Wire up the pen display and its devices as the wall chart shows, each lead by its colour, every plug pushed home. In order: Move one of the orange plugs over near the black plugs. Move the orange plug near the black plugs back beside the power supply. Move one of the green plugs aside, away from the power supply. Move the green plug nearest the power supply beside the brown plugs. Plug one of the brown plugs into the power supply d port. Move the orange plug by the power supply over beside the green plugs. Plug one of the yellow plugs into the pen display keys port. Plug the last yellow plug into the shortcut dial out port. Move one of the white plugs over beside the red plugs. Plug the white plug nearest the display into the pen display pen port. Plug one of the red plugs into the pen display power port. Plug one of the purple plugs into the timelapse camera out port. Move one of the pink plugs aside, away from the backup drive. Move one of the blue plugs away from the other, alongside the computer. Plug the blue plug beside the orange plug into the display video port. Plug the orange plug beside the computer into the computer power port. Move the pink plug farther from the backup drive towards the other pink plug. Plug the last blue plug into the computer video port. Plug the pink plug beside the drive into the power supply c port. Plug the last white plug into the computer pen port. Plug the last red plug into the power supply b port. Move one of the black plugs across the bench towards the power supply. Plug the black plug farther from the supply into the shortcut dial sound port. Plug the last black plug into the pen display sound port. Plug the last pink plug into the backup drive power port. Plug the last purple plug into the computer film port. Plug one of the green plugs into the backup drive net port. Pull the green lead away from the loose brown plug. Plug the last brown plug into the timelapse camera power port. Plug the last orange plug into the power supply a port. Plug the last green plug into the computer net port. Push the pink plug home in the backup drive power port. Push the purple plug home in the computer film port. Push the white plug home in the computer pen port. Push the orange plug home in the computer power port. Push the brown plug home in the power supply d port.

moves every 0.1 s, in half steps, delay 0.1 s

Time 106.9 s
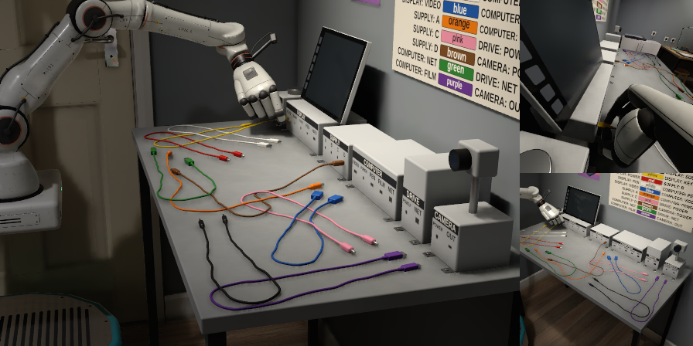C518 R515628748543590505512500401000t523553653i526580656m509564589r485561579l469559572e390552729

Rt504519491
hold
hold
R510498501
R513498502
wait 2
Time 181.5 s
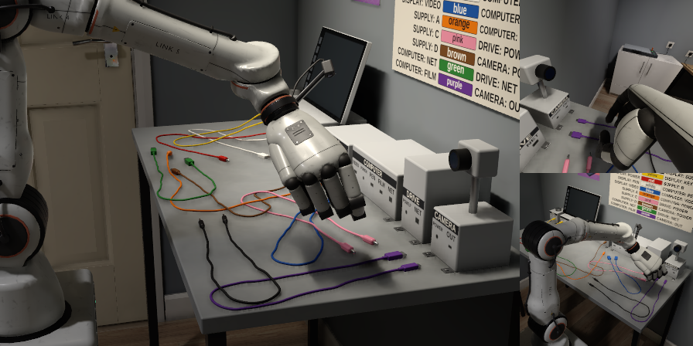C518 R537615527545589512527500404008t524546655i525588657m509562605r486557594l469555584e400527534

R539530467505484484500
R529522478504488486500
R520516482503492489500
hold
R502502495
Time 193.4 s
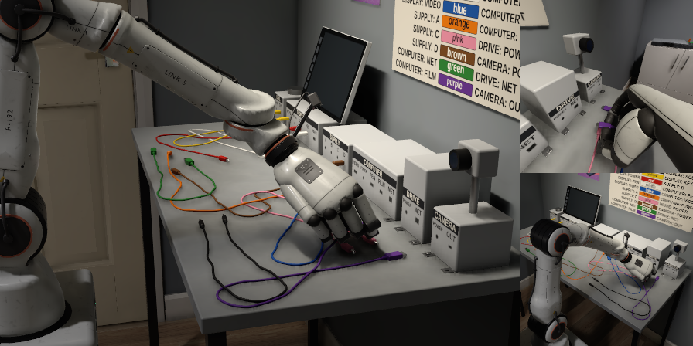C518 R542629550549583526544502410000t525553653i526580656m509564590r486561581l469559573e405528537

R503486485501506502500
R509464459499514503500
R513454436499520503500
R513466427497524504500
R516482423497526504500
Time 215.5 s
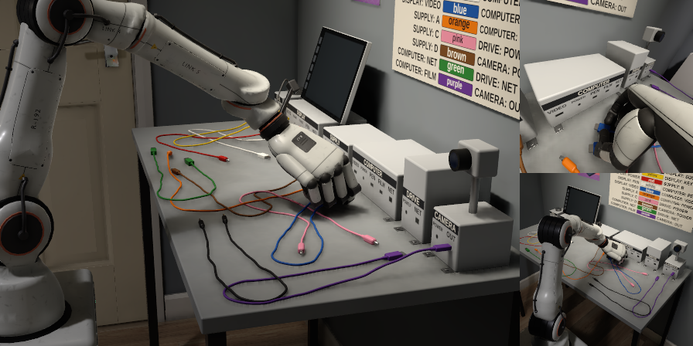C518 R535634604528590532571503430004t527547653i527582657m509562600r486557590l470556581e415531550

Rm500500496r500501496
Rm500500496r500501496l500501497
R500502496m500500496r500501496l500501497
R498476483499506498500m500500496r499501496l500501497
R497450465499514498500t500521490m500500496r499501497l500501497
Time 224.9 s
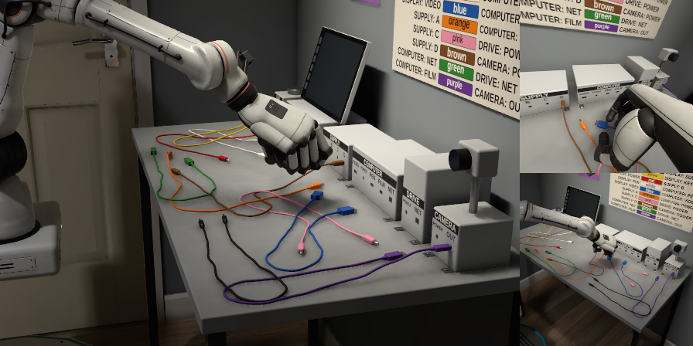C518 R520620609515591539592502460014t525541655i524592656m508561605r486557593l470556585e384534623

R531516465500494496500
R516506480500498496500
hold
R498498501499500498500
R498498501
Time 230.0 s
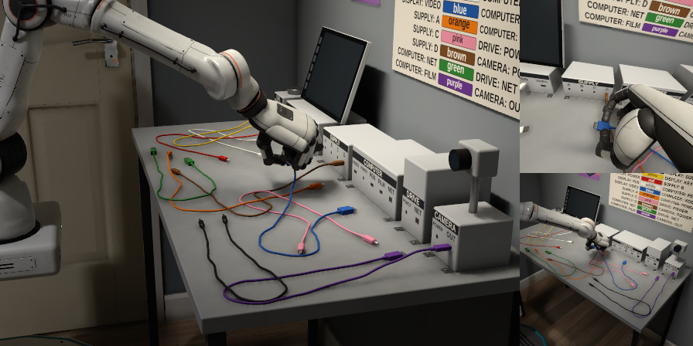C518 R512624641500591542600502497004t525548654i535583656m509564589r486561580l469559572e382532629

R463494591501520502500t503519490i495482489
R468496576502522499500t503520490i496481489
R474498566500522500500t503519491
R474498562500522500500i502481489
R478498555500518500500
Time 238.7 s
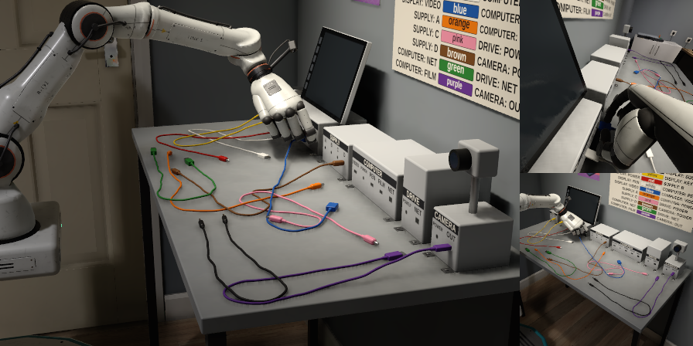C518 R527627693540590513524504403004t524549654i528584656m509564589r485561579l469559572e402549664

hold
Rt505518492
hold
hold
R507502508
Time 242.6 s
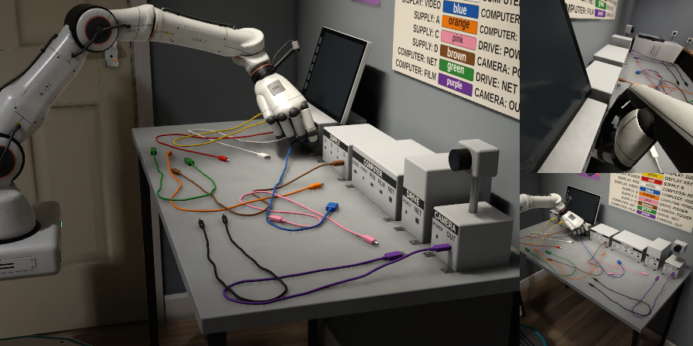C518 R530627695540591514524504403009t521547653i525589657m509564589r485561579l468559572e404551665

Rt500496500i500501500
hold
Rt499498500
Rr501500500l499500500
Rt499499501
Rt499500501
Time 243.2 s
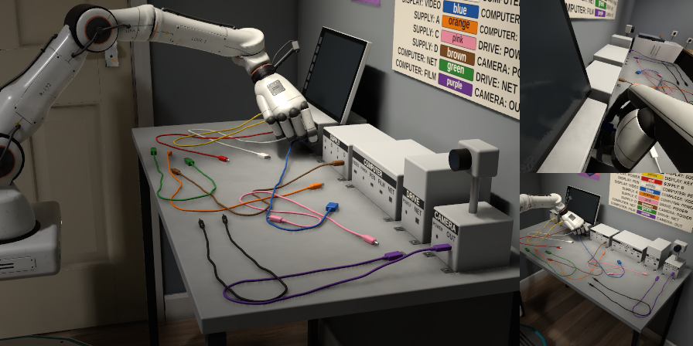C518 R529627694540591514524504403013t521543652i525590657m509564589r486561579l467559572e404551665

R492492498t503502503i500497500m500497517r500496515l502496513
R466460491497502499500t503501501i500498499m500497516r500496514l503496512
R439432480t503506499i501493497m500499509r499498508l502498507
R425436458496498497500t502511496i502490495m500500496r500501496l501501497
R432464432495494498500t501501501i500500501m500501502r500500502l501500502
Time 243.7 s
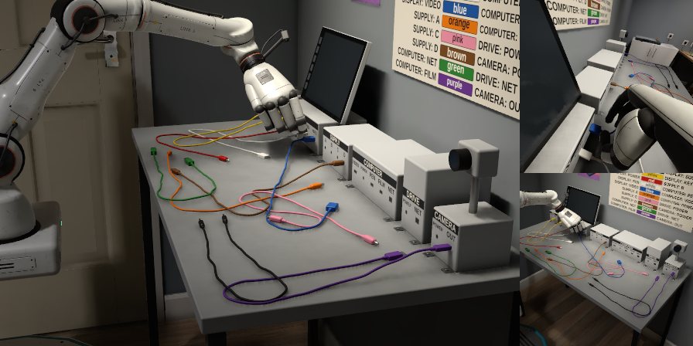C518 R519617690541590512524502403002t525549652i526583654m509561601r486558590l469556581e394542660

R462484405496490500500t500499501i499501502m499500503r500500503l501500502
R494496387499486503500t499494502i498506503r500500503
R510500379499484503500i499502501m500500502r500500501l500500501
R512498382498484501500t500498501
R512498380500484500500
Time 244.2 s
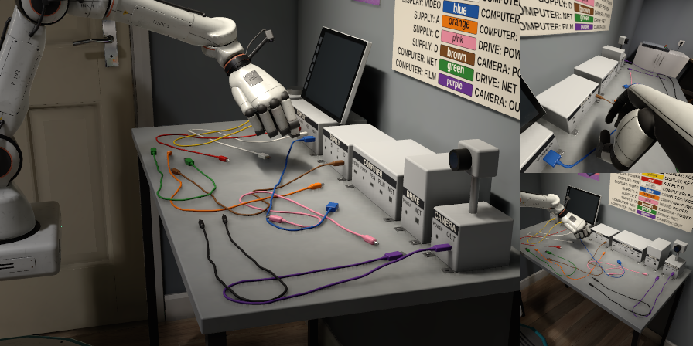C518 R516616661539591516538500407007t524546654i525587657m509561605r486557593l470555584e381533645

R512502382500484500500
R512508382500484500500
R510514388499486498500
R509516399499488498500
R506518419499490498500
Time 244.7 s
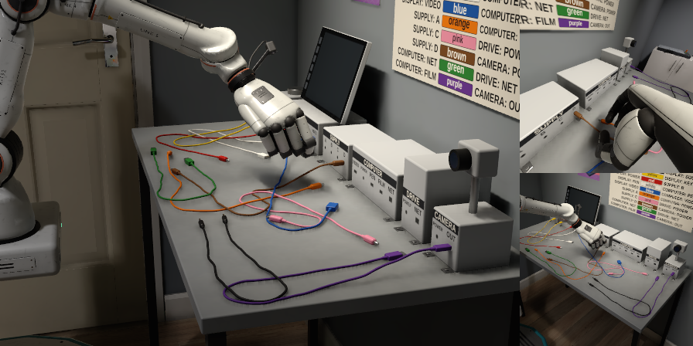C518 R520619632536591522551501414007t525546655i525587657m509561605r486557593l470555584e378531636

R505514443499494498500
R503510460497496499500
R502504478
hold
hold
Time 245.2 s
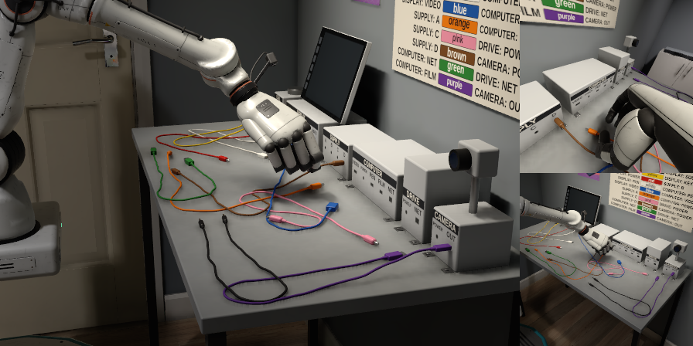C518 R521622622535591523555500416007t525546655i525587657m509561605r486557593l470555584e380531634

hold
R517518511502506499500
R534538520503510501500
R532546521504508503500
R522536515503506501500
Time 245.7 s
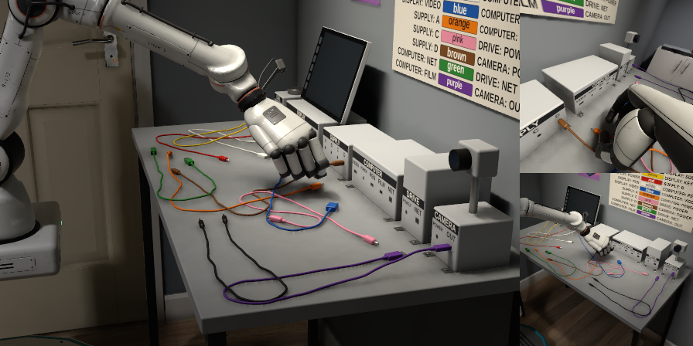C518 R527629626535591523551502414007t525546655i525587657m509561605r486557593l470555584e387534635

R508528507
R501522502
R497516499
R497512499
R498508501
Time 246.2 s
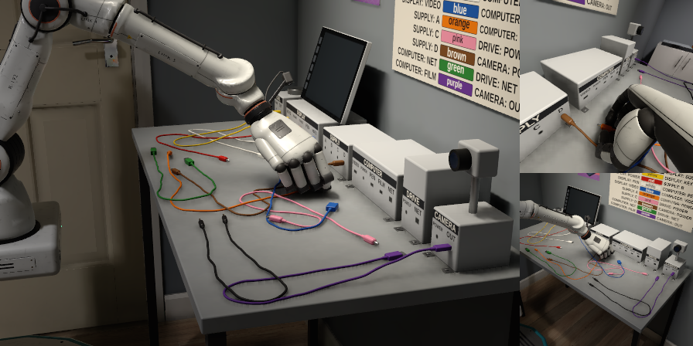C518 R528635627536591523549502413007t525546655i525587656m509561605r486557593l470555584e391536635

hold
hold
Rt500506500i501496500
hold
Ri500496500
Ri500496501
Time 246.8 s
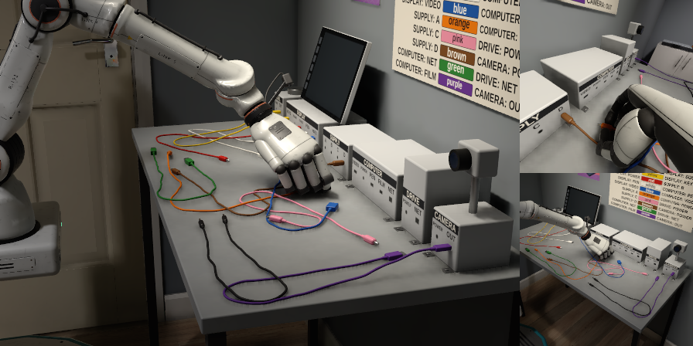C518 R528635627536591523549502413000t525551654i526583656m509561605r486557593l470555584e391536635

Rt499502501i500496501
Rt500501499i501497499
R497502499t501511494i502489494m500500496r500500497l500501497
Rt502519490i503482489m500499495r500500496l501500496
Rt502520490i503480489r500500496l501501496
Ri504481489m500500495r500500496l501501496
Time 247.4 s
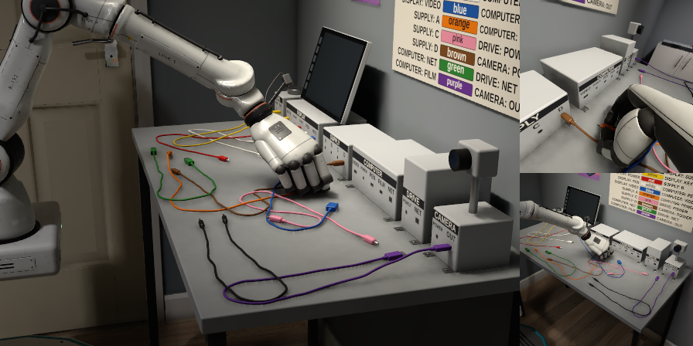C518 R528635627536591523549502413000t525553654i526581656m509561601r486557590l470556581e391536635

Rm500500495r500500496
Rt502518491i501483490r500501496l501501497
Rt503520490i503480489m500500496r500501496l500501497
R499482494500504500500m500500496r499501496l500501497
R499446485499510498500m500500496r499501496l500501497
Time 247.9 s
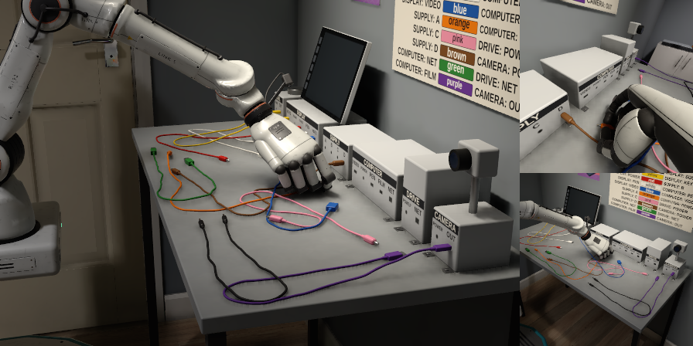C518 R528635627536591523549502413000t524553654i528580657m509561594r486558584l470558576e390536635

R496432472499520498500t503521489m500501497r499501497l500501497
R493454458499530498500t504519491i504481489m500501497r500501497
R495482453497534499500t504521489i504479487m500502498r500502498
R495490453497534499500m500502498
R494492455497532499500r499502499
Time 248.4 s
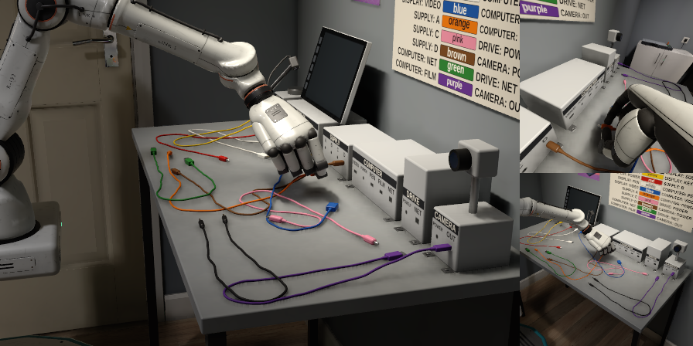C518 R527624616541590513527501404000t523554654i526581657m509563590r486560580l469559572e390536635

R496496463497526499500
R497496477498518501500
R497498490
Rt503519490i502481488l500501500
R499498498499502498500t502514493i501485491m500501499r500501498l500501499
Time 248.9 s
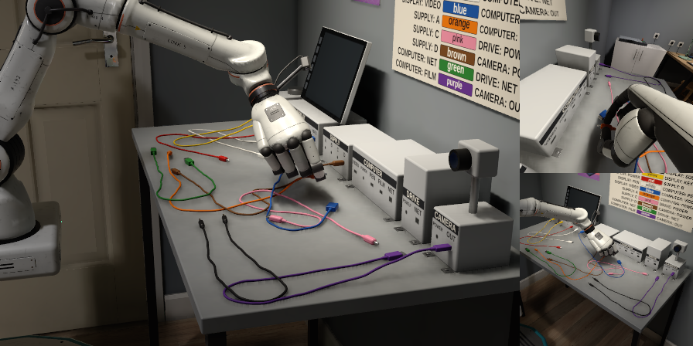C518 R527623609543590505511500401000t524554654i528581657m509564589r485561579l469559572e393537635

Rt502510495i501489494m500501498r500502498l500501498
Rt502509496i501490495m500501499r500501499l500500499
hold
R498498501m500499501r500500501l501499501
hold
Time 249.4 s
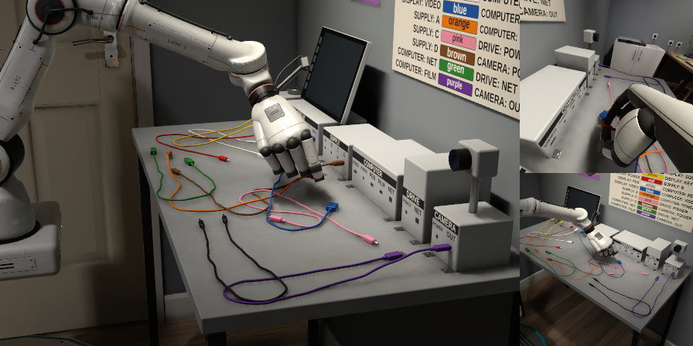C518 R527623609543590504510500401000t524553654i526581657m509565587r486562578l468560571e393537635

R523504506500498500500
R560510515500496500500
R574516519
R560510515500498500500t502512494i503488493m500500501
R540504510500498500500t502514493i503486492
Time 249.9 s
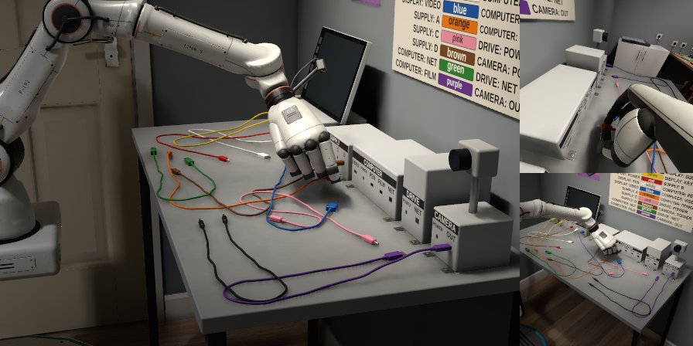C518 R539626613542591505512500401000t524553654i526581657m509564588r486562579l468559572e405545637

R527502508t502516492i503484491
R516502505t503518491i503482490
Rt503517491i503483490
Rt501512494i499487493m500501498r500500499l500501499
Rt501510495i494491494
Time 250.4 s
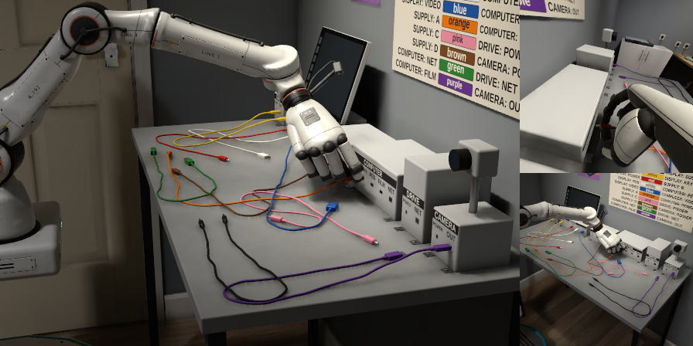C518 R545627614542591506513500401000t525553654i533580657m509564589r486562579l468559572e408548637

Ri497491495m500500499l501500500
Rm500500501
R497498499
R466502496502496499500
R427508491502492499500
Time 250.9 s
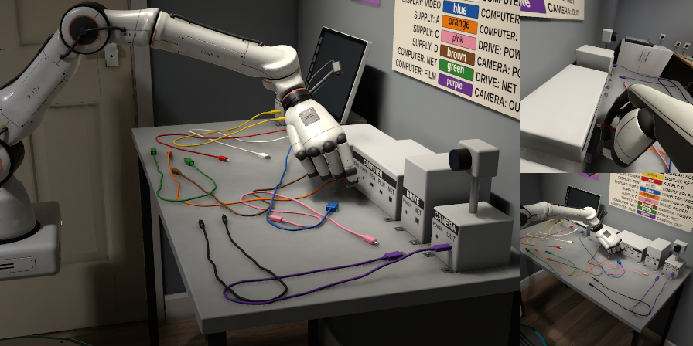C518 R544627614542590506513500401000t524553654i526580657m509565588r486562578l469560571e406546637

R425512491504490500500t502512495i501488494m500499501r499500501
R455516497503492501500t503514493i502486492
R489522501501496502500t503516492i503484491
R512518505t503518491i503482490
R515516503t503515493i503485492m500501499r500500499
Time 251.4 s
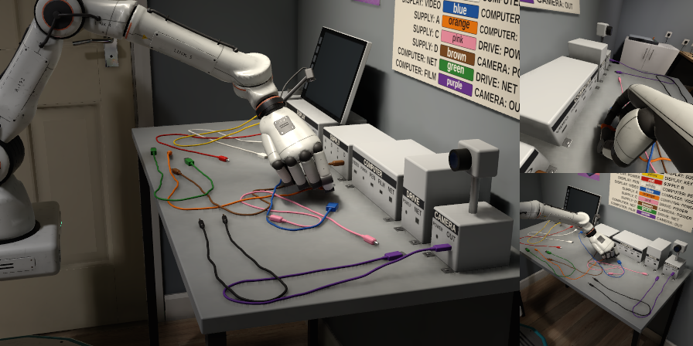C518 R533632613542590510519502402000t524553654i526580657m509564589r485562579l469560572e399541635

R508512502t502511495i502489495m500501498
R503508501t502510495i502490495m500500499
hold
Rm500500501
hold
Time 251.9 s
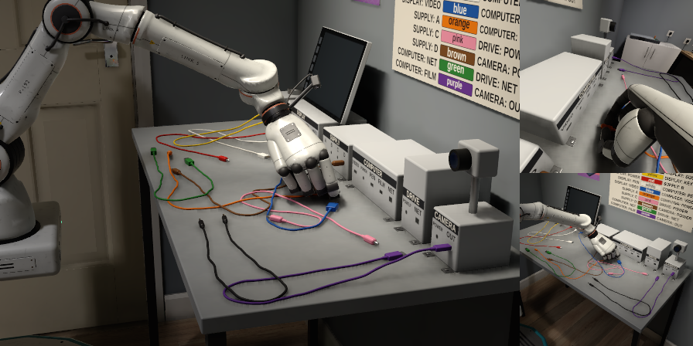C518 R535634614542590510519502402000t524553654i526580657m509564588r485561579l469560571e401542635

Rt502509496i502492496
Rt501504498i501496498
Rt500499500i499500500m500500499l500500501
Ri499501500l500500501
Rt500498500i500502500l501500500
Rt500498500i500502500l501500500
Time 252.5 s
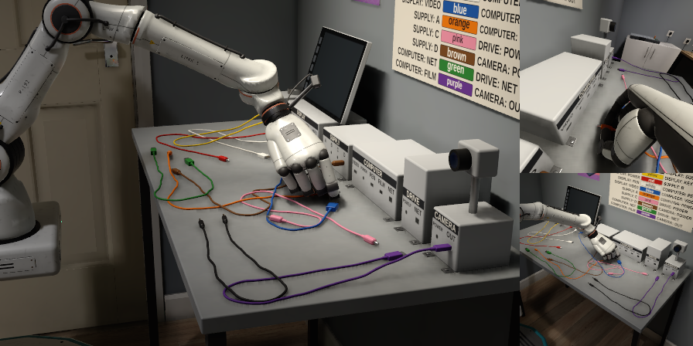C518 R535634614542590510519502402001t524551655i525582658m509564588r485561579l468559572e401542635

Rt500495500i499505499m500499501r500500501
Rt500495500m500499508r500499502l500499502
Rt501497500i500503499r500497509l501497508
Rm500499508r500498506l501498505
Rm499500508r500498509l502498508
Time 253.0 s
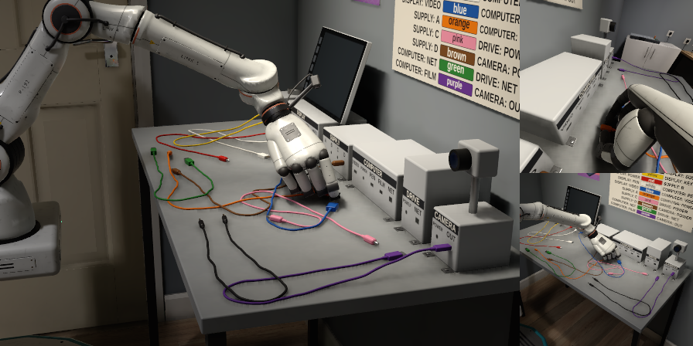C518 R535634614542590510519502402008t524546655i525587657m509563595r486559585l469557577e401542635

Rm499500508r500499507l501499506
Rm500500503r500499506l501499506
Rm500500503
Rr500499501
hold
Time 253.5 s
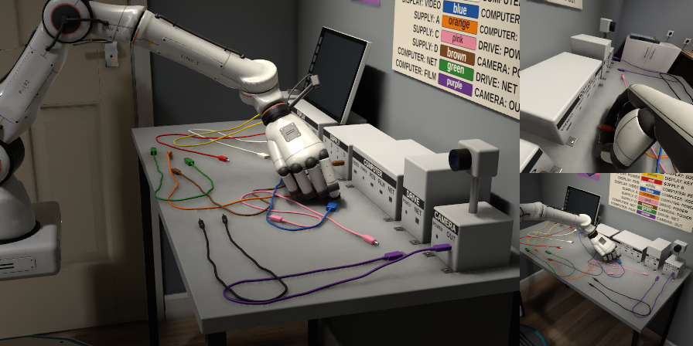C518 R535634614542590510519502402008t525546655i525588657m509562604r486557593l470555585e401542635

Rm500500502r500500501
R497498499
R495500498
R489502497
R491504496
R495504498
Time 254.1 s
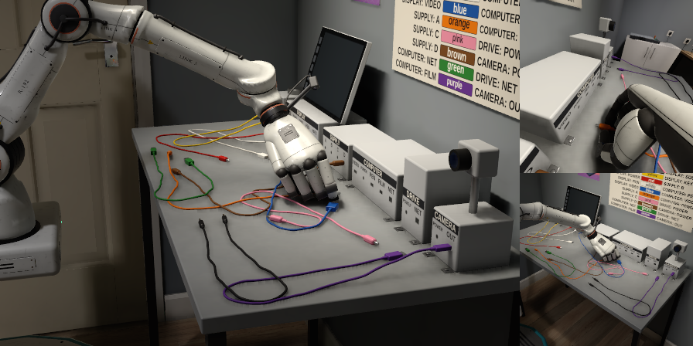C518 R533635613542590510519502402008t525546655i525588656m509562605r486557594l470555585e400541635

R497504499
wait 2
Rt500504500i500496500
hold
Ri500496500
Rt499503501i500496501
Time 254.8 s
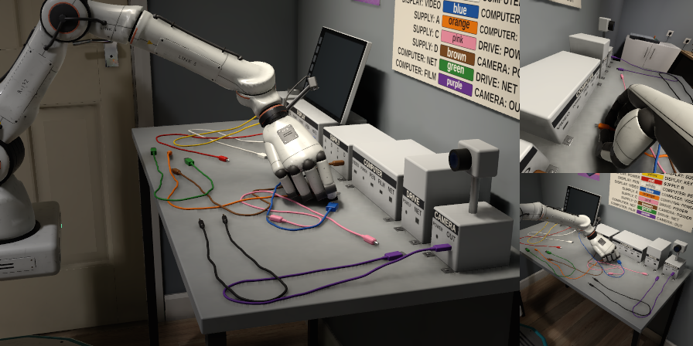C518 R533635613542590510519502402003t525549654i526584656m509562605r486557594l470555585e400541635

Ri500496501
Rt499503500i500496500
Rt499501499i500498499
Rt501509495i502491495m500500497r500500497l500500497
Rt502516491i504484490m500499495r500500496l501500496
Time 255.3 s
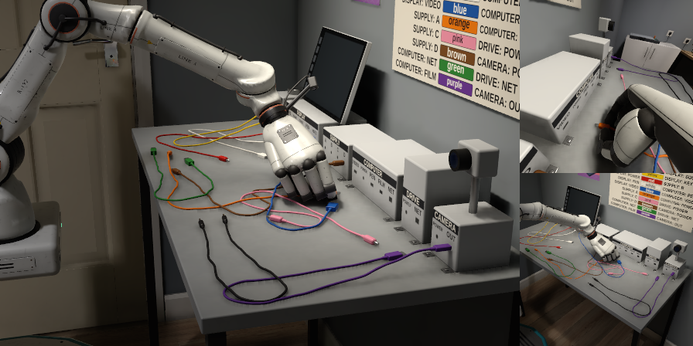C518 R533635613542590510519502402000t525551654i526581656m509562605r486557594l470556585e400541635

Rt502519490i504482489r500500496l501501496
Rt502520490i502482490m500500495r500500496l501501496
Rm500500495r500500496l501501496
Rr500501496
Rm500500496r500501496l500501497
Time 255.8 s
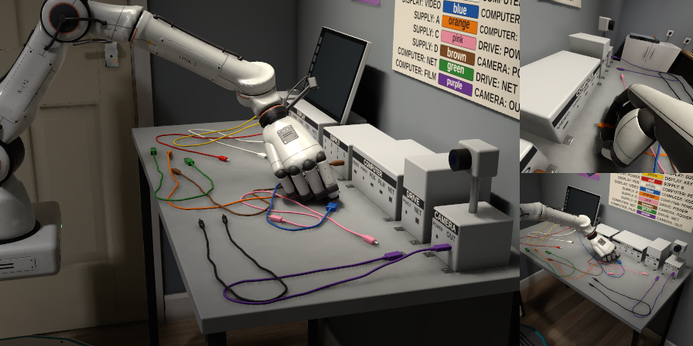C518 R533635613542590510519502402000t525552654i530579655m509562597r486557587l470557578e400541635

Rm500500496r500501496l500501497
hold
R504494498500506500500t503519490m500501496r500501497l500501497
R514474497497516499500
R524460498496522497500r499502498l500501498
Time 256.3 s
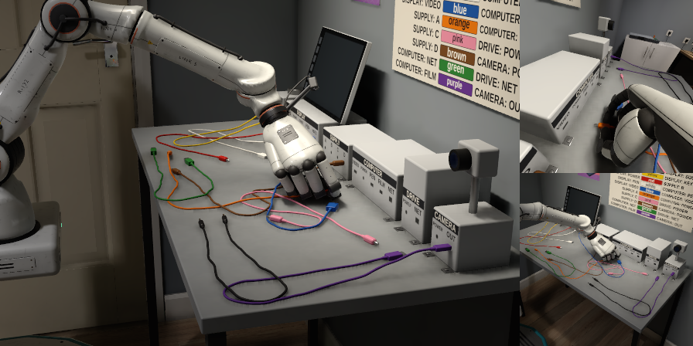C518 R534634613542590509516502401000t525552654i531579656m509562591r486558582l469558574e401542636

R527462499497522499500m500501498r499502498l500501499
R525476500499516498500
R524490503
R521496505
R515498503
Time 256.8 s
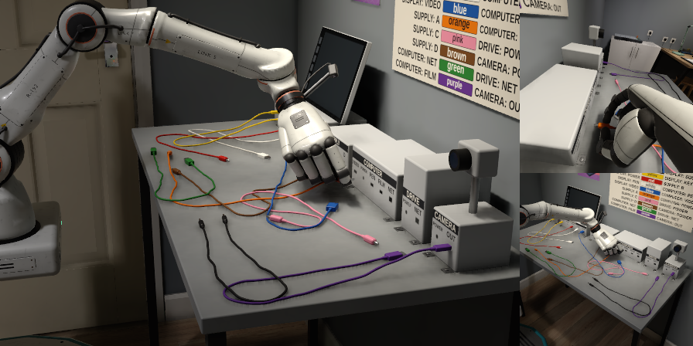C518 R541628613544590502502501400000t525552654i531579656m509564589r486560580l469560572e408548638

R511498503t503516492i498485492m500501500r500501499
Rt503512494i497489494m500501498r500502498l500501499
Rt503508496i498493497
Ri501494497m500500499
Rm500500501l501499500
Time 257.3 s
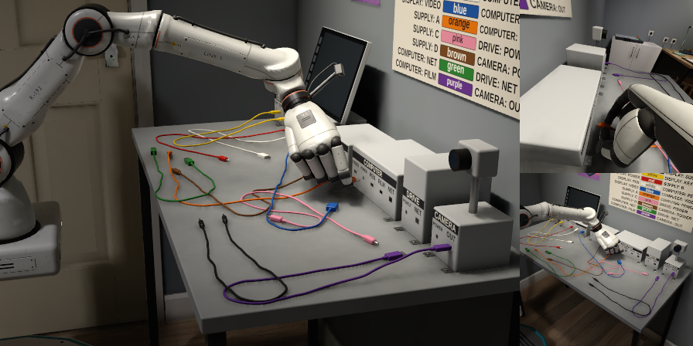C518 R543628613544590502503500400000t526552654i526579656m509565587r486562578l468561571e410549638

Rr500500501l501499501
R500498500500496500500i501493497
R500496500499486503500
R502494499499478503500
R504492498499476503500t501510496i501492496m500500501
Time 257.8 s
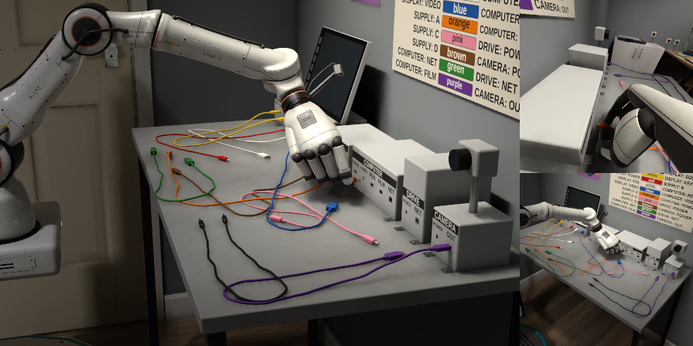C518 R544628613543590504509500400000t527552654i526580656m509565588r486562579l469560572e408547637

R502494499499482503500t501512495i502490495
Rt502514494i503488494
R498498501500498500500t502516492i503486492
Rt502512494i502489494m500500499r499500499
Rt501508496i500492496l500500499
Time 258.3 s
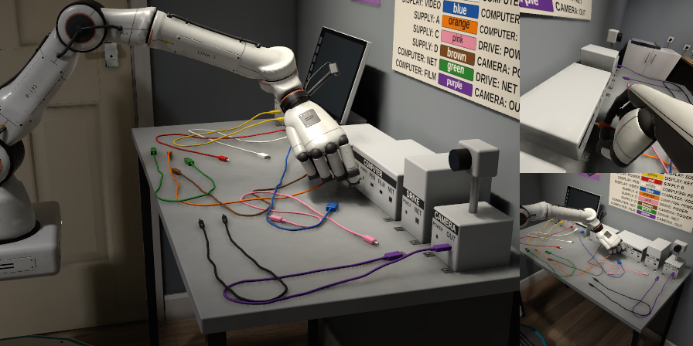C518 R544627614540591508520500402000t526553654i527580656m509565589r486562579l469560572e407546636

R499496498
R502496499l501500500
Ri501493497m500500501
hold
hold
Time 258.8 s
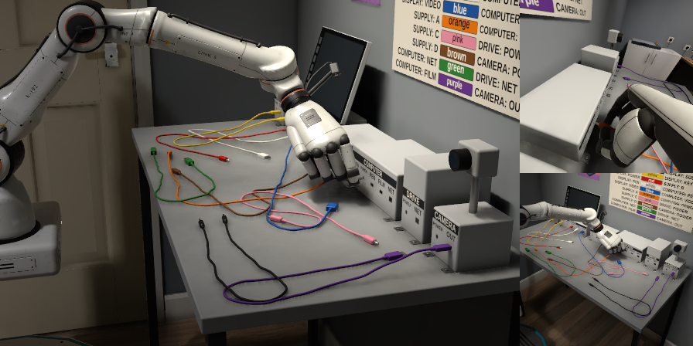C518 R545627613540591508520500402000t526552654i526580656m509565588r485561579l469560572e407547636

hold
hold
hold
R498498501
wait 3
R505498502
R511498503
R506498503
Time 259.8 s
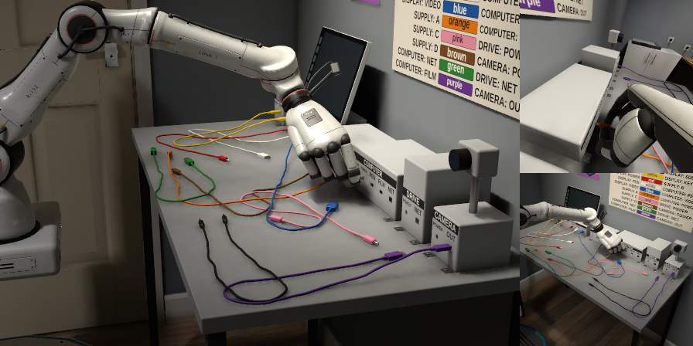C518 R546627614540591508520500402000t526552654i526580656m509565589r485561579l469560572e408548636

Rt502510495i502490495
Rt502512494i502488494
Rt502514493i503486493
Rt502517491i503484491
R503498501t503519490i504482490
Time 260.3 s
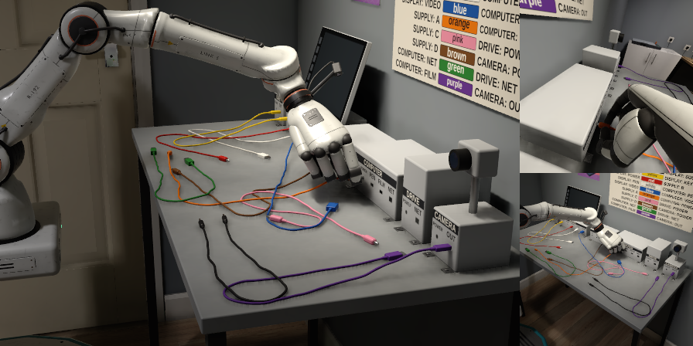C518 R546627614540591508520500402000t526552654i526580656m509565589r485561579l469560572e408548636

R505498502
Rt503520490
hold
hold
R506498503
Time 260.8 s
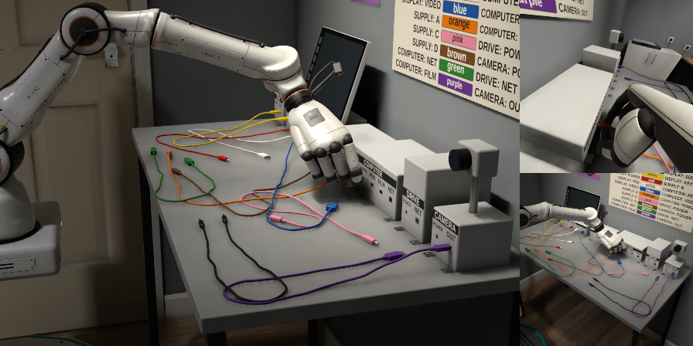C518 R546627614540591508520500402000t525553654i526580656m509565589r485561579l469560572e409548636

R510498506
hold
hold
R511498508
R514500509
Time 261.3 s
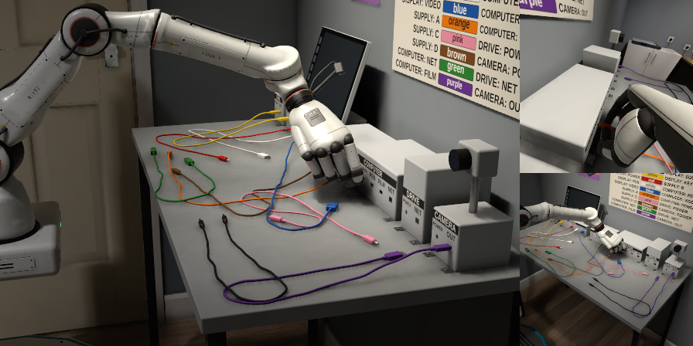C518 R547627614541591508519500402000t524553653i526580656m509565589r485561579l469560572e410549636

R514500509t503519490i504481489
hold
hold
hold
R513500511
